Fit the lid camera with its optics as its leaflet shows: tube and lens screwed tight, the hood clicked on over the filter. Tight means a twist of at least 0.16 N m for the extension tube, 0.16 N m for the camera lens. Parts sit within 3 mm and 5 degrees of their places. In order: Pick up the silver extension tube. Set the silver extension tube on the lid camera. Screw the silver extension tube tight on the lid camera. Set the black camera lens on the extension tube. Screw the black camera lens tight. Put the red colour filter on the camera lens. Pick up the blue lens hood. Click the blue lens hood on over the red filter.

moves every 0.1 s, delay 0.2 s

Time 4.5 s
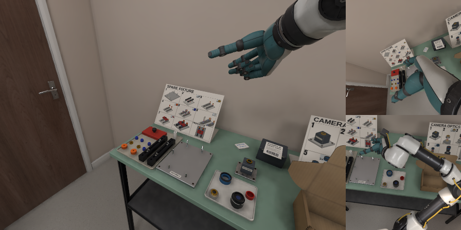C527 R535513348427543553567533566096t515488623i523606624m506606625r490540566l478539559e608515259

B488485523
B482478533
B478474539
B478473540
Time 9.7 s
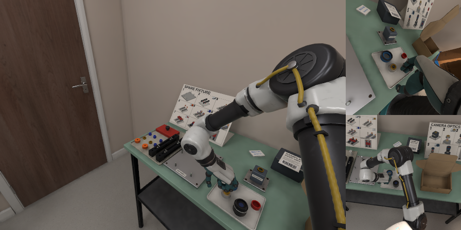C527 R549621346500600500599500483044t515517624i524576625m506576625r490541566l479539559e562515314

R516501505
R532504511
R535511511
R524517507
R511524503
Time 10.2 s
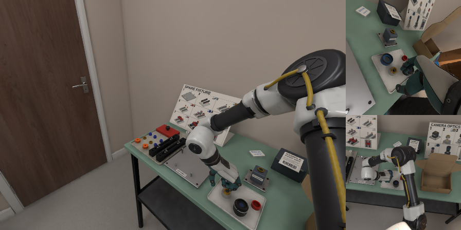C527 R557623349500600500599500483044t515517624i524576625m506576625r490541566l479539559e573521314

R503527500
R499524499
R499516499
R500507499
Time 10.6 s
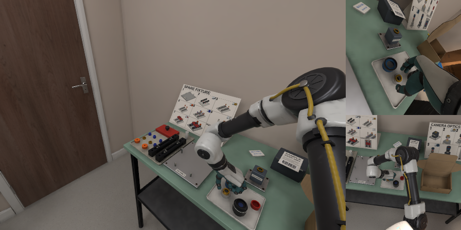C527 R561633350500600500599500483044t515517624i524576625m506576625r490541566l479539559e571526318

hold
hold
hold
Rt500506500i500494500m500494500
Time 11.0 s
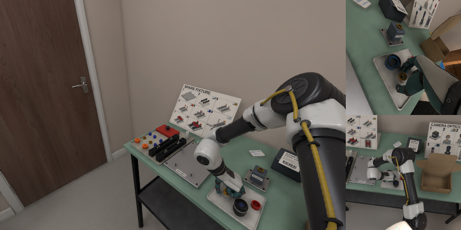C527 R561636350500600500599500483044t515517624i524576625m506576625r490541566l479539559e570527319

Rt500503500i500499500m500499500
Rt501513498i499495499m500495499r500500498l500500499
Rt500504500i500495500m500495500r500499500l500500501
Rt500503500i500496500m500496500l500500501
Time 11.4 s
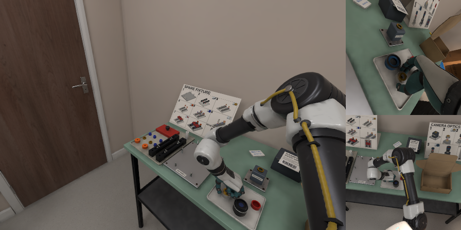C527 R561636350500600500599500483035t515523624i523573625m506573625r490541566l479539559e570527319

Ri500501500m501500500r500500501
Rt501514497i499496499m500496498r500501498l500500498
Rt502525492i499490497m500490496r500500497
R500497499t503528490i499486497m499487495r500500497l501500497
R500489499r500500497l501501497
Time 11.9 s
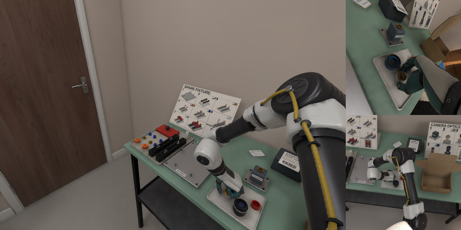C527 R561636350500600500599500483029t516527624i523571625m506570625r490540565l479539559e570527319

R500479498t503527490i498484496m499485495r500500497
R499466498t502519494i498487497m500489497r500500497l500500498
R499460498t502518495i498488497m500491497r500500497l500500498
R499470499500500500500l500500498
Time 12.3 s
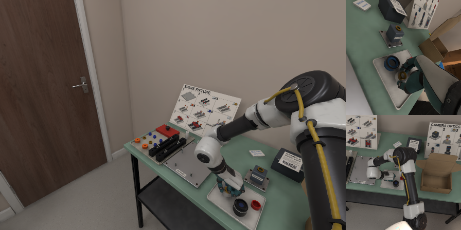C527 R561631350500600500599500483026t515528623i524571625m505569624r491540561l479540555e573525315

Rt502522493i498487497m500490497r500501497l500501498
Rt502520493i499488497m500491497l500501498
Rt502519494i499489497l500501498
R500498499r499501499
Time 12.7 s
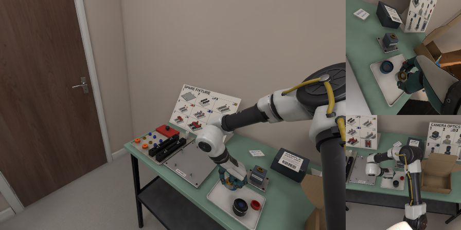C527 R561622351500600500599500483027t515528624i524570625m505568625r491541558l479541553e576522313

R499493501500499500500l500501499
R497484506500497500500
R493474516500493500500r500502499
R490467526501488500500
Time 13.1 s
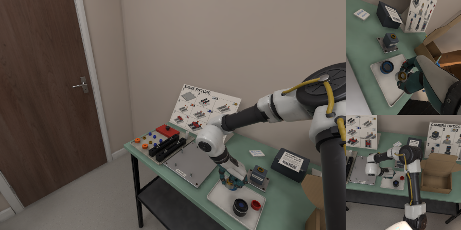C527 R561621351500600500599500484027t515528624i524570625m505568625r490542556l478542551e576521312

R487468534501485500500
R487475538500483500500
R487483537500483500500
R490490529500486500500t503521493i498488497
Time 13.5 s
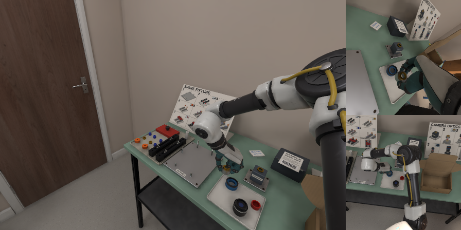C527 R557610363500600500600500500027t515528624i524570625m505568625r490543556l478542551e568515311

R494493518501491500500t503524492i498486497m500489497
R498496507t503526490i497485496m500488496
R499497500t502519494i498488497m501492497
hold
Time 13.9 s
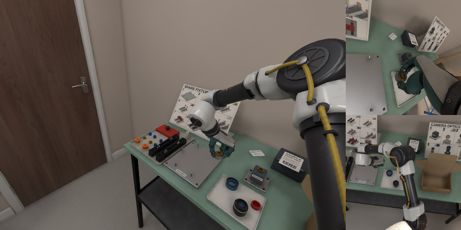C527 R554607373500600499599500517026t515528624i524570625m505568625r490543556l478542551e564514312

hold
Rm500491497
hold
B498496498
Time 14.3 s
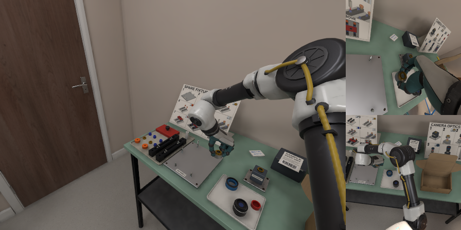C527 R554606373500600500599500517027t515528624i524570625m506569625r490543556l478542551e563514312

B494488496
B490479493
B486472490
B484467487
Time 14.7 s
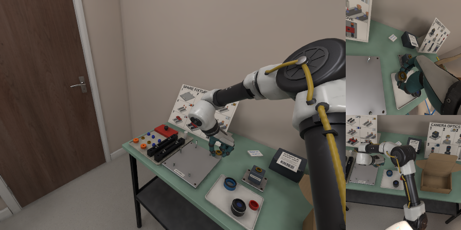C527 R555606373500600500599500517027t515528624i524570625m506569625r490543556l478542551e566514313

B482464486
B481463486
B481463487
B484467488
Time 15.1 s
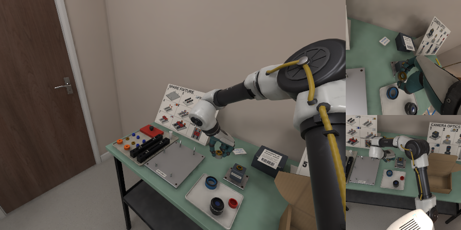C527 R554607373500600500599500517027t515528624i524570625m506569625r490543556l478542551e564514312

Rt503519494 B487472489
B490479492
B493487495
hold
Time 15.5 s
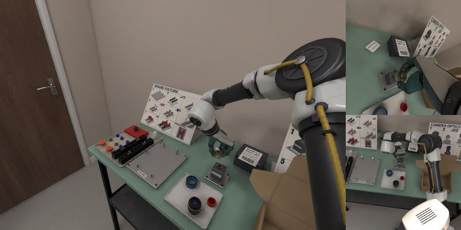C527 R553607373500600500599500517027t516528624i524570625m506569625r490543556l478542551e562514312

hold
hold
hold
hold
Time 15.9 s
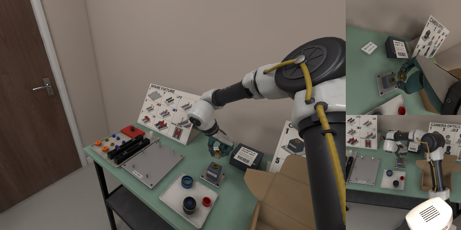C527 R553606373500600500599500517027t516528624i524570625m506569625r490543556l478542551e563513313

hold
hold
hold
hold
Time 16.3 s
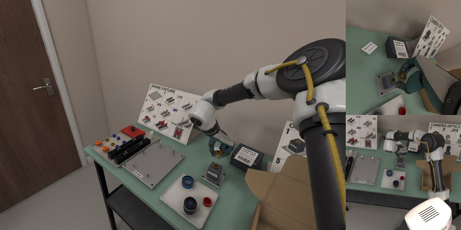C527 R554607373500600500599500517027t516528624i524570625m506569625r490543556l478542551e563514312

hold
hold
R501499499
hold
R502499499
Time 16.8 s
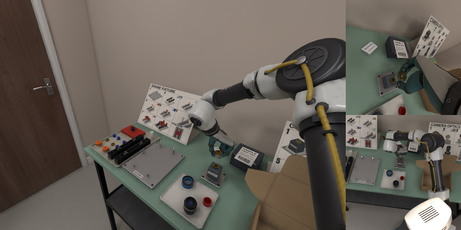C527 R554607373500600500599500517027t516528624i524570625m506569625r490543556l478542551e564514312

hold
R501499499
hold
hold
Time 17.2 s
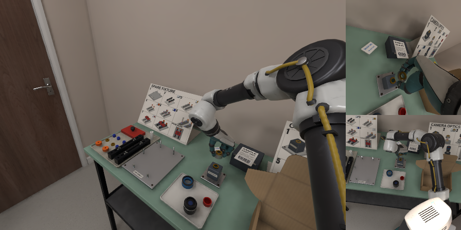C527 R554607373500600500599500517027t516528624i524570625m506569625r490543556l478542551e564514313

hold
R499504497501500499500
R498512495501500498500
R498520495
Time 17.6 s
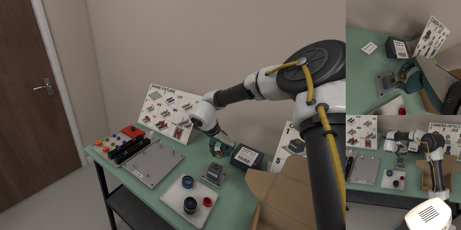C527 R554608373500600500599500517027t516528624i524570625m506569625r490543556l478542551e564514313

R499523497
R500521498
R500516499501501500500
R499509499501506500500
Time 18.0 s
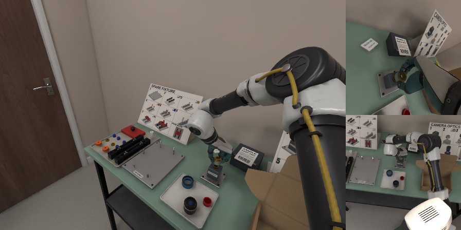C527 R554617372502600501599498517027t516528624i524570625m506569625r490543556l478542551e561518316

R499504499500511500500
R499501498500514500500
R499500499500515500500
R499499499500515500500
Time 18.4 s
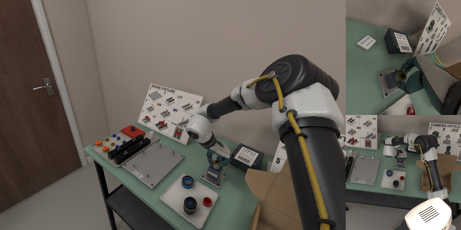C527 R554620372502600501600498505027t516528624i524570625m506569625r490543556l478542551e558520319

R500499499500515500500
R500499499500515500500
R499500499500515500500
R499500499500515500500
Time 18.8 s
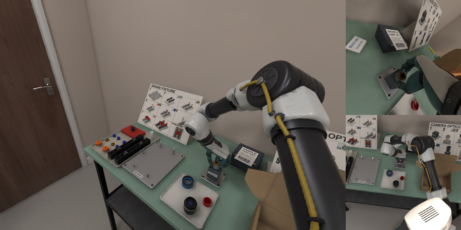C527 R554621373502600500599498484027t516528624i524570625m506568625r490543556l478542551e555523321

R500500498500514500500
R500500498500509500500t503521493i498487497
R500500498500504500500t503524492i497486496m500490496
Rt504527490i497484496m500488496
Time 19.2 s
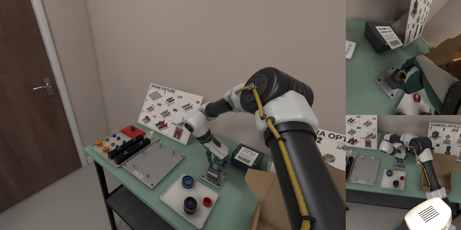C527 R554621373502600500594498466026t516528624i524570625m506568625r490543556l478542551e554526323

Rt504528489i498484495
hold
R500499499500503501500
R501499499500508502500
R501499500500520502500
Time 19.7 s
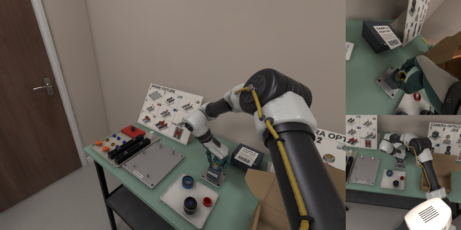C527 R554621373502600500594498465026t516528624i524570625m507568625r490543556l478542551e554527323

R501500500501536501500
R501500500501549500500t504526490i497485496
R501500500500554500500
R501500500500554501500
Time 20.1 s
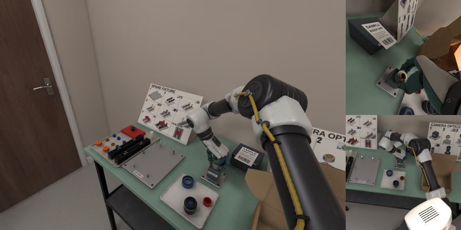C527 R554621373500600500576500435026t515528624i524570625m507568625r490543556l478542551e554534326

R501499499501554500500
R501499499501555500500
R502499499501555500500
R502499498501555500500
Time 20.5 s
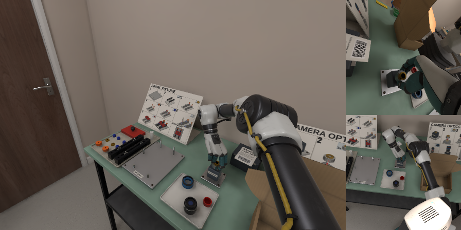C527 R554621374501600500512500401026t516528624i523570625m506568625r490543556l478542551e560544328

R502499498501554500500
R502499498500555500500
R502499498500555500500
R501499497501550500500t502513496i499493498m500494498
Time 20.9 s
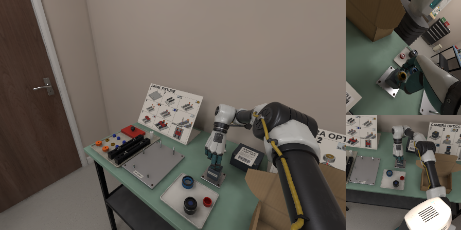C527 R555621374500600500442500419026t515528624i523570625m506568625r490543556l478542551e574544323

R501499497501539500500t500499500i500499500m500499500
R500499497501525500500t500498500i500502500m500502500
R499499497t501496500i500504500m500504500
R498499497501496500500t501496500i500505500m500504500
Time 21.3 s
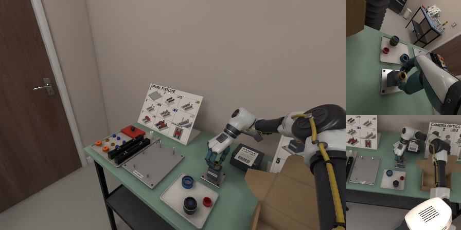C527 R555621374500600499405500468029t514526624i523571625m506570625r490543556l478542551e589543313

R498499497500483500500i500502500
R499498498500468500500t500496500i500499500m500501500r500499502l500499501
R499498499500455500500r500498506l501498505
R498498499500445500500i500499500r500499504l500499504
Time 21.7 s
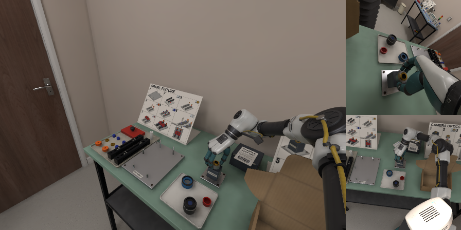C527 R554621373500600500409500459037t515522624i523575625m506574625r490543556l478542551e584542317

R498498498500443500500t500499501r500497504l501498504
R499498498500441500500r500498504l501498503
R500498497500442499500l501499503
R500498497500441499500
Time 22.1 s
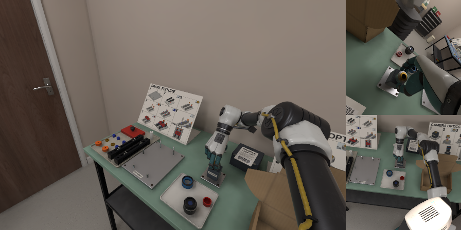C527 R555621373500600500459500409039t515519624i523573625m506574625r490540562l479539556e566545326

R500497498500441499500r500500502l500500501
R500497499500442499500l500500501
R500497498500442499500r500501501l500500501
R500498498500442500500i500501500r500501501
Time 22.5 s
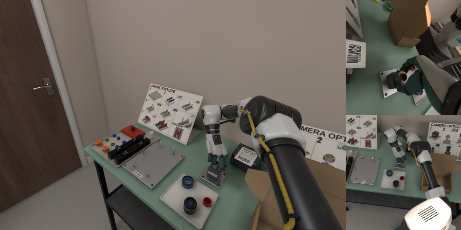C527 R555621373500600500538500407039t515519625i523573625m506574625r490539565l479539559e556538327

R500498499500442500500
R500498499501443500500
R500497499501443500500
R499497498501442500500
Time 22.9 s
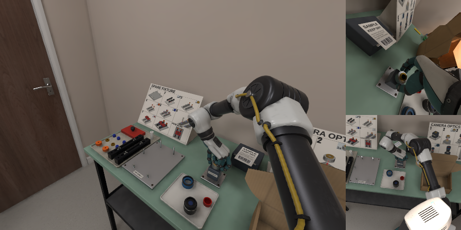C527 R555621373500600500593500462040t515520625i523574625m506574625r490540566l479539559e556526322

R499498498500443499500
R499498498500443499500
R500498499500443500500
R500498499501449500500t500506500i500490500m500495500
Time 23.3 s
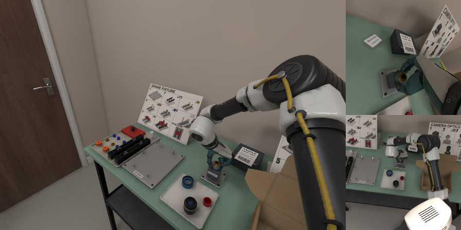C527 R555621373500600499591500541040t515520625i523574625m506574625r490540566l479539559e568519314

R500498499501459500500
R499498499501474500500t500505500i500496500m500495500
Rt500500499i500501500m500495500
R498499499500505500500t500506498i500496499m500498499
